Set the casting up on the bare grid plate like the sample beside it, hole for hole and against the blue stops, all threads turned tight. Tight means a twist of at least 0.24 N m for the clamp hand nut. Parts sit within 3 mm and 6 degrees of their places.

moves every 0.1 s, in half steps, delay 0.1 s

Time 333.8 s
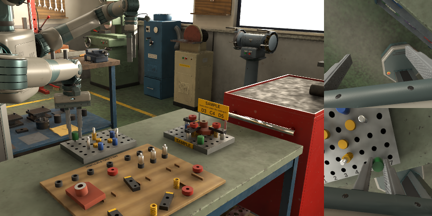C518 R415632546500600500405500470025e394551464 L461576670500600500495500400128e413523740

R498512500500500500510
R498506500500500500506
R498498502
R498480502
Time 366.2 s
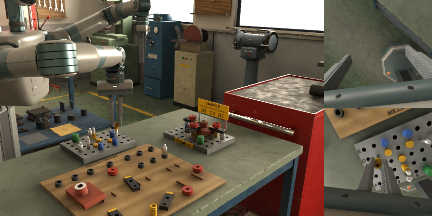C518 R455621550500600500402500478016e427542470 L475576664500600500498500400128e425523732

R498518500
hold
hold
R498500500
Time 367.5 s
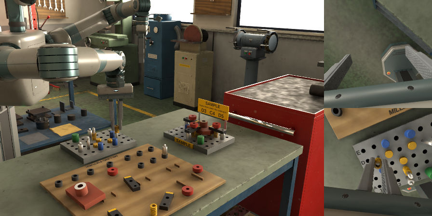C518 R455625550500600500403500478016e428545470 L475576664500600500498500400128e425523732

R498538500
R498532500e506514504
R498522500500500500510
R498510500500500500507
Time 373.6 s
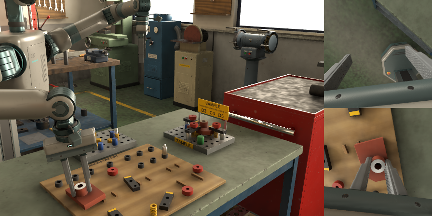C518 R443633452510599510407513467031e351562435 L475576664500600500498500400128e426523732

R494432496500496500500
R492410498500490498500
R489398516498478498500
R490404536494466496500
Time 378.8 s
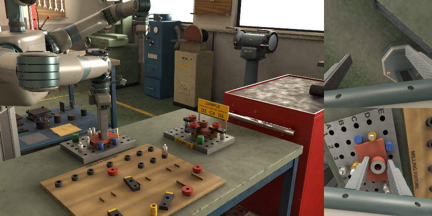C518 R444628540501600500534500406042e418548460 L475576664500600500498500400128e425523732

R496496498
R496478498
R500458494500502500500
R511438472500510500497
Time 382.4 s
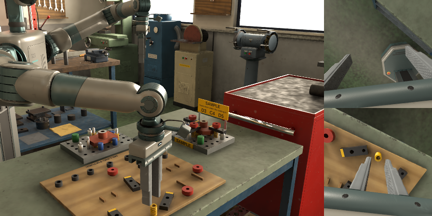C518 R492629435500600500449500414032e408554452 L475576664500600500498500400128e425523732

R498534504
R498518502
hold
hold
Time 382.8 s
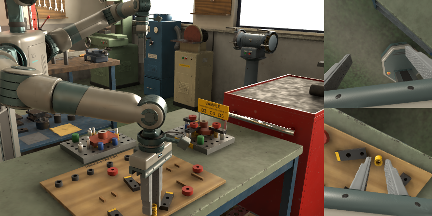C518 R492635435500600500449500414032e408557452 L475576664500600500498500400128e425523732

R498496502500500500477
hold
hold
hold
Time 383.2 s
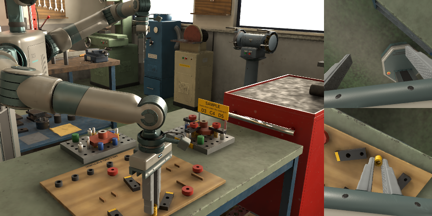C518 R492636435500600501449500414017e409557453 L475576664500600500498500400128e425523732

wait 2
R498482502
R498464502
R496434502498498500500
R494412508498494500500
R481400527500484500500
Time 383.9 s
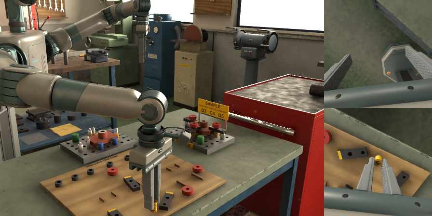C518 R492631435500600500450500414017e408555452 L475576664500600500498500400128e425523732

R464404552500474500500
R445424576500466500500
R434446595500462500500e443480470
R428468607502462502500e445488474
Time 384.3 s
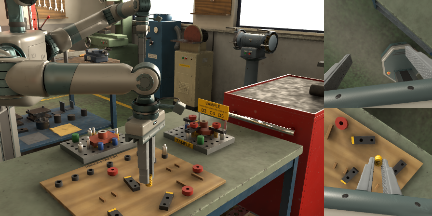C518 R488615442501600499461500408017e401549449 L475576664500600500498500400128e425523732

R425480611502462502500
R425490613502462502500
R423494613502460502500
R423498613502460502500
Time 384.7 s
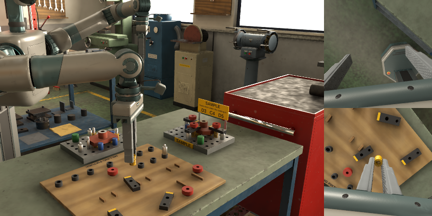C518 R475611460501600499483499401017e391548444 L475576664500600500498500400128e426523732

R423500613502462502500
R423500613502462502500
R423500615502462502500e494496498
R423500613502462502500e502492502
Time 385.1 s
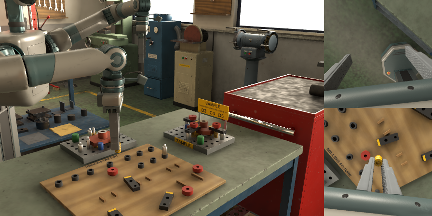C518 R463610479501600499506499400017e386550442 L475576664500600500498500400128e426523732

R423500613502462502500e508490504
R423498613502462502500
R423500613502460504500
R425502613502460504500
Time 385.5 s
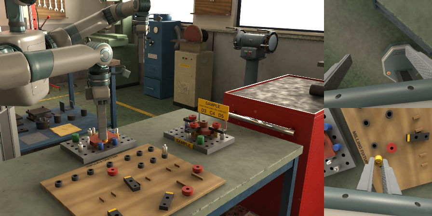C518 R450610498501600499529499404017e386548442 L475576664500600500498500400128e426523732

R425506613502462502500
R427510611502462502500e555480526
R430516603502466502500
R449526576502474502500
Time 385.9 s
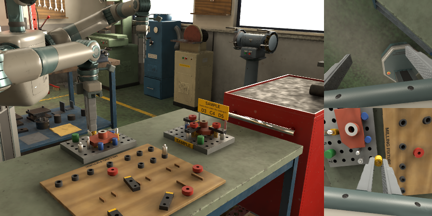C518 R437611517501600499550499414017e393546445 L475576664500600500498500400128e426523732

R468534545502484502500
R485532521
R492522506
hold
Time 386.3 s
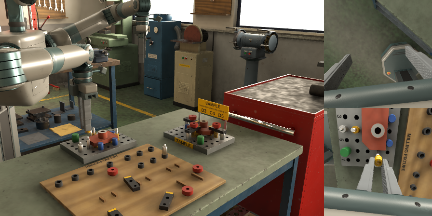C518 R430616527500600500561500421017e399546448 L475576664500600500498500400128e426523732

hold
R498500502
hold
hold
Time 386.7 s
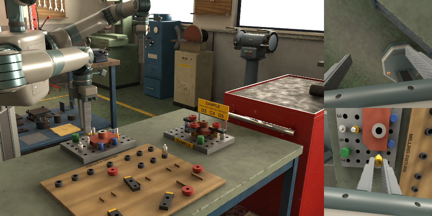C518 R430618528500600500561500421017e400546448 L475576664500600500498500400128e426523732

hold
hold
R498500498
hold
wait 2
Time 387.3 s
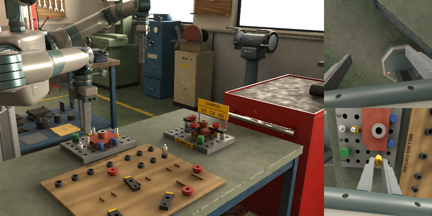C518 R430618527500600500561500421017e399547448 L475576664500600500498500400128e426523732

R498500500
R496504500
R496510500
R498514502
R498518502
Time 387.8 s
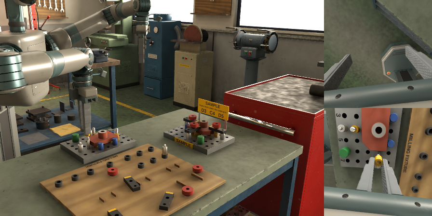C518 R430619527500600500561500421017e399547448 L475576664500600500498500400128e426523732

R498518500
R498518500
R498516500
R498512500
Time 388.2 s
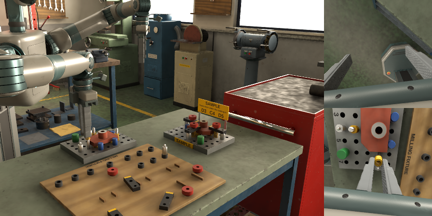C518 R430622527500600500561500421017e400549448 L475576664500600500498500400128e426523732

hold
R498506500500498500500
hold
hold
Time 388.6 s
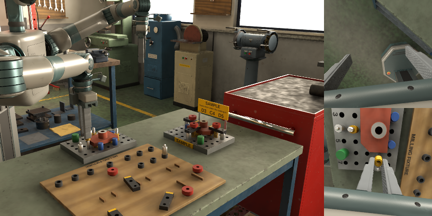C518 R430623527500600500561500421017e400549448 L474576664500600500498500400128e426523732

R498502502
R498500502
hold
R500500504
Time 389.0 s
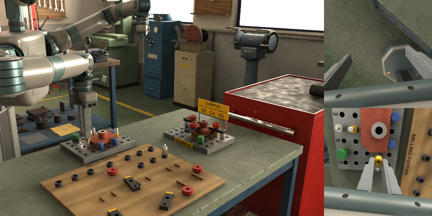C518 R430623527500600500561500421017e400549448 L475576664500600500498500400128e426523732

R498504502
R498506500
R496504500
hold
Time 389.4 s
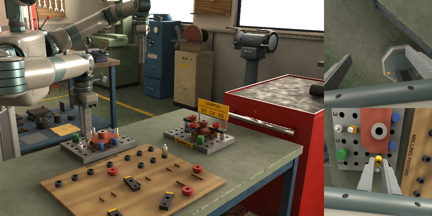C518 R430624527500600500561500421017e400550448 L475576664500600500498500400128e426523732

hold
hold
R498512500
R498528500e506506504
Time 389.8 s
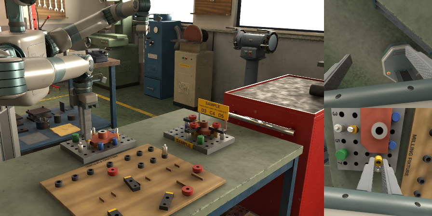C518 R430624527500600500561500421017e400550448 L475576664500600500498500400128e426523732

R498538500e506514502
R498538500e506516502
R498530500e504516500
R498522500500500500510
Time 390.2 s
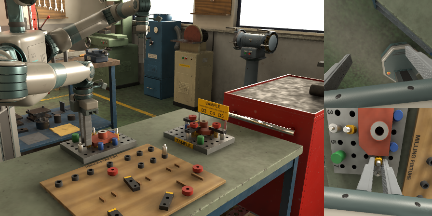C518 R430631527500600500561500421017e401552448 L475576664500600500498500400128e426523732

R498510500500500500506
hold
hold
R498496500
R498480500
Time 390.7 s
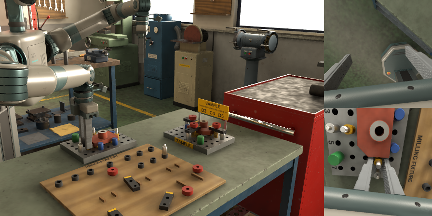C518 R430633527500600500561500421023e401553448 L475576664500600500498500400128e426523732

R500456500500502500500
R510428500500508500500
R526410499500514500503
R560418493500524500500e512458511
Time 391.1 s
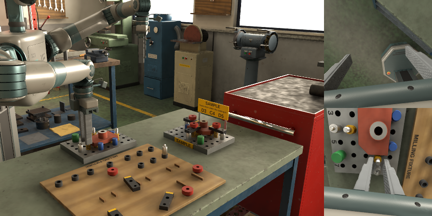C518 R431627527500600500560500420023e400551448 L475576664500600500498500400128e426523732

R594440490500530500500
R617464485500536500500
R627480485500538500503
R629490483498540500500e553492534
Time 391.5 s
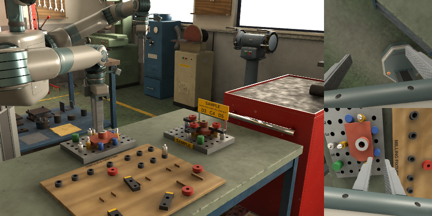C518 R445615526500600501546501411026e404545451 L475576664500600500498500400128e426523732

R627496483498538498500e558488542
R627498483498538498500
R629500485500538498500
R631504484500538498500
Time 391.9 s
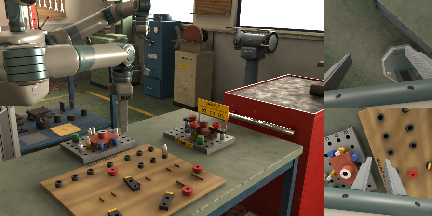C518 R467614523499600500525500403029e413543457 L475576664500600500498500400128e426523732

R629510483500538496500
R625520483498538496500e567510559
R615530485498536496500e563512559
R584538490498528498500
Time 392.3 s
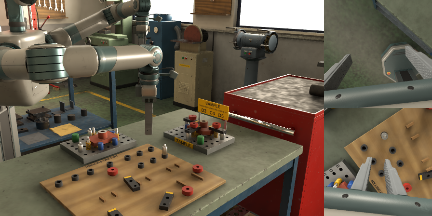C518 R490616520499600501502501400029e424544466 L475576664500600500498500400128e425523732

R548544494498520498500
R518532495
hold
R500502498
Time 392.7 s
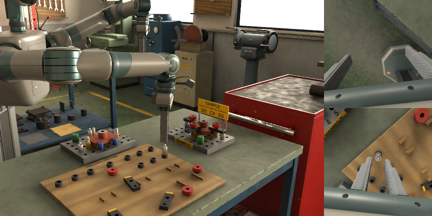C518 R501622518499600500488500401029e430547472 L475576664500600500498500400128e425523733

hold
hold
R500514502
R500528502
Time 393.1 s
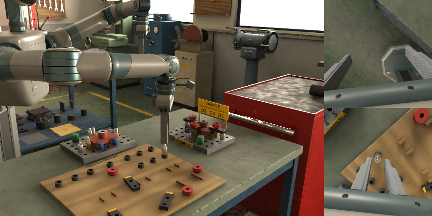C518 R502623518500600500488500401029e430547472 L475576664500600500498500400128e425523733

R498542502
R498546500
R496540500
R498530500
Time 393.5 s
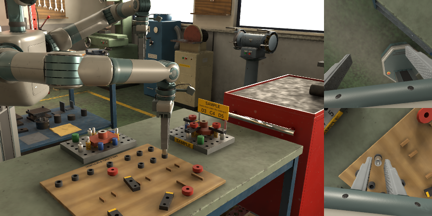C518 R502629519500600500488500401029e431550472 L475576664500600500498500400128e425523733

R498516500
hold
hold
R498498500500502500480
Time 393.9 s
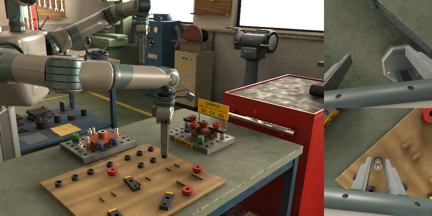C518 R502633518500600500488500401029e431553472 L475576664500600500498500400128e425523733

hold
hold
hold
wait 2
R498482500
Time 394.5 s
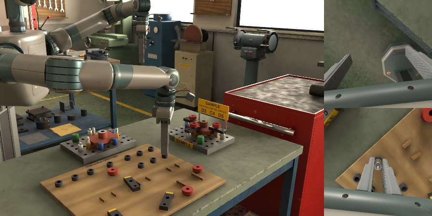C518 R502633518500600500487500401017e431553472 L475576664500600500498500400128e425523733

R498462502
R496430502500498498500
R492406506500496500500
R471396523500492500500e492448500
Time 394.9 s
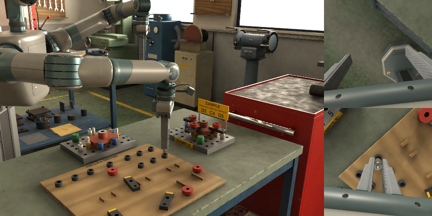C518 R502626519500600500487500401017e431550472 L475576664500600500498500400128e425523733

R448402544500488500500e488446499
R423424567500484500500
R407450582500484502500
R400474590502484502500
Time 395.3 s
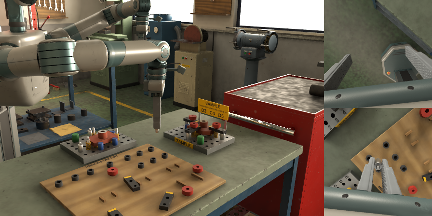C518 R493611527501600500495500400017e428541471 L475576664500600500498500400128e425523733

R396488594502484502500
R394500595502484502500
R394508595500482502500e517490521
R398526590500482502500e523494527
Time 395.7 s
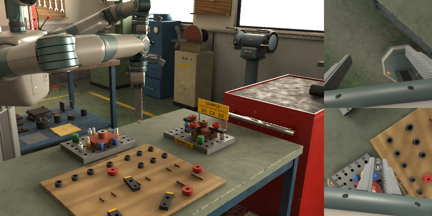C518 R475609542501600500504500400017e427539471 L475576664500600500498500400128e425523732

R409546582500484502500
R436574557502490502500
R467592529502494502500
R488586508
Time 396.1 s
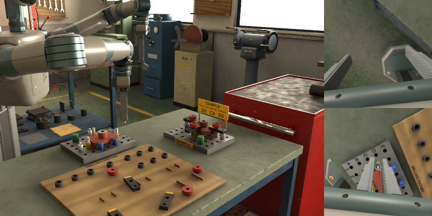C518 R462618555500600499513499401017e432539476 L475576665500600500498500400128e425523732

R496562500
R496532500
R496512500
hold
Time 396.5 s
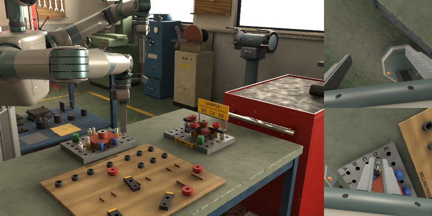C518 R461628555500600500513500401017e433546476 L475576664500600500498500400128e425523732

hold
hold
R498500498
R498504498
R498512498
